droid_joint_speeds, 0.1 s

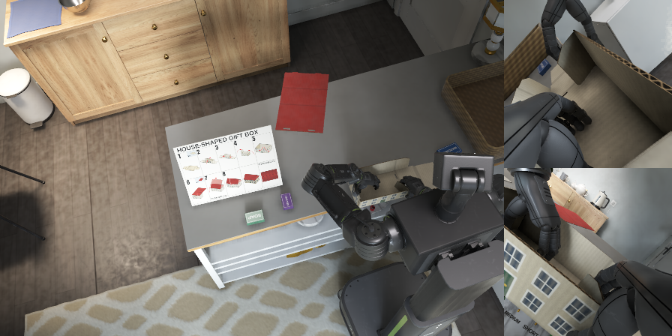R joints -26 18 -23 120 -24 -43 45, 361 -133 790, 27 9 -96, 96 -4 26, 43, tips 12 12 105, 18 68 105, 3 66 106, -10 67 102, -23 68 91. L joints 76 14 -133 76 -33 16 99, 435 -4 755, 1 0 -100, 7 100 0, 59, tips 12 -3 104, 18 -75 106, 4 -75 105, -11 -75 102, -23 -78 91. Torso joints 774. Base. Camera -323 552 2518, 51 -6 -86, -30 -95 -12

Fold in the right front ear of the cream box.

[-0.01, -0.09, -0.06, 0.03, -0.09, -0.05, -0.02, 0.59, 0.000, 0.000, 0.000, 0.000, 0.000, 0.000, -0.008, -0.013, 0.000, 0.000, -0.011, 0.000, 0.000, -0.018, 0.001, 0.00, 0.00, 0.00, 0.00, 0.00, 0.00, 0.00, 0.19, 0.000, 0.000, 0.000, 0.000, 0.000, 0.000, 0.000, 0.000, 0.000, 0.000, 0.000, 0.000, 0.000, 0.000, 0.000, 0.000, 0.000, 0.000, 0.00]
